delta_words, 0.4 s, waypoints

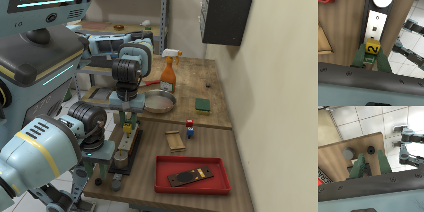R -164 518 410, -1 100 0, -99 -1 13, 31. L -89 467 584, 0 100 0, -99 0 13, 27. Base. Camera 563, 2 55 84, 100 -4 0

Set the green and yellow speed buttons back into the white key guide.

R right 0 tipaway 0 L down 5 close 6
